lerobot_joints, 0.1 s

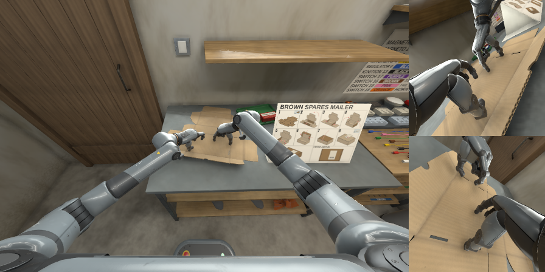R joints 38 28 -33 76 66 -64 -39, 639 -103 818, 1 2 -100, 40 92 2, 51, tips 17 -1 124, 28 91 126, 6 44 69, -13 41 61. L joints 22 36 -43 99 40 -29 2, 606 43 836, 27 -29 -92, -65 65 -40, 35, tips 17 -11 112, 27 -81 113, 6 -44 75, -13 -40 67. Torso joints 669. Base. Head 0 48. Camera 127 0 1422, 67 0 -74, 0 -100 0
{"right_j1.pos": 37.6, "right_j2.pos": 28.3, "right_j3.pos": -32.7, "right_j4.pos": 76.4, "right_j5.pos": 66.3, "right_j6.pos": -64.0, "right_j7.pos": -39.5, "right_grip.pos": 54, "right_thumb_x.pos": 16.8, "right_thumb_y.pos": -0.5, "right_thumb_z.pos": 123.8, "right_index_x.pos": 27.6, "right_index_y.pos": 90.9, "right_index_z.pos": 125.8, "right_middle_x.pos": 5.6, "right_middle_y.pos": 44.0, "right_middle_z.pos": 69.1, "right_ring_x.pos": -13.3, "right_ring_y.pos": 40.8, "right_ring_z.pos": 61.0, "left_j1.pos": 22.4, "left_j2.pos": 36.0, "left_j3.pos": -43.3, "left_j4.pos": 99.0, "left_j5.pos": 40.5, "left_j6.pos": -29.5, "left_j7.pos": 1.5, "left_grip.pos": 36, "left_thumb_x.pos": 17.1, "left_thumb_y.pos": -11.3, "left_thumb_z.pos": 111.8, "left_index_x.pos": 27.0, "left_index_y.pos": -81.2, "left_index_z.pos": 113.0, "left_middle_x.pos": 5.6, "left_middle_y.pos": -44.0, "left_middle_z.pos": 74.9, "left_ring_x.pos": -13.1, "left_ring_y.pos": -40.1, "left_ring_z.pos": 66.8, "t1.pos": 669.1, "forward.pos": 0.0, "left.pos": 0.0, "turn_left.pos": 0.0, "pan.pos": 0.1, "tilt.pos": 47.9}

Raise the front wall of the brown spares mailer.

{"right_j1.pos": 37.5, "right_j2.pos": 28.1, "right_j3.pos": -32.8, "right_j4.pos": 75.7, "right_j5.pos": 66.5, "right_j6.pos": -63.6, "right_j7.pos": -40.2, "right_grip.pos": 53, "right_thumb_x.pos": 16.7, "right_thumb_y.pos": 1.2, "right_thumb_z.pos": 124.0, "right_index_x.pos": 27.5, "right_index_y.pos": 91.8, "right_index_z.pos": 125.7, "right_middle_x.pos": 5.6, "right_middle_y.pos": 44.1, "right_middle_z.pos": 68.7, "right_ring_x.pos": -13.5, "right_ring_y.pos": 41.2, "right_ring_z.pos": 60.7, "left_j1.pos": 21.9, "left_j2.pos": 34.7, "left_j3.pos": -43.7, "left_j4.pos": 96.7, "left_j5.pos": 39.6, "left_j6.pos": -27.6, "left_j7.pos": 1.0, "left_grip.pos": 36, "left_thumb_x.pos": 17.2, "left_thumb_y.pos": -11.2, "left_thumb_z.pos": 111.8, "left_index_x.pos": 27.0, "left_index_y.pos": -80.6, "left_index_z.pos": 113.5, "left_middle_x.pos": 5.6, "left_middle_y.pos": -44.0, "left_middle_z.pos": 74.2, "left_ring_x.pos": -13.1, "left_ring_y.pos": -40.2, "left_ring_z.pos": 67.5, "t1.pos": 668.8, "forward.pos": 0.0, "left.pos": 0.0, "turn_left.pos": 0.0, "pan.pos": 0.1, "tilt.pos": 47.9}
